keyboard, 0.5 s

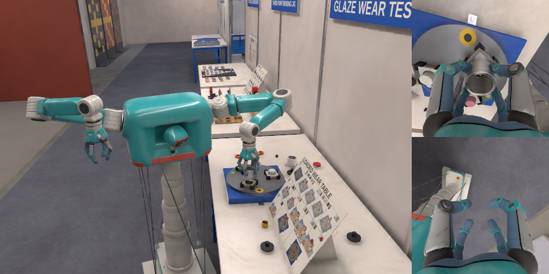R -440 564 1187, 0 100 1, -98 0 19, 44, tips 0 -29 123, 29 0 123, 0 29 123, -29 0 123. L 173 767 1402, 1 100 1, -49 1 -87, 43, tips 0 28 122, 28 0 122, 0 -28 121, -28 0 121. Base. Camera 897, -2 38 92, 100 4 0

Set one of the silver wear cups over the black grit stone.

L> d1 f13 e1 x15
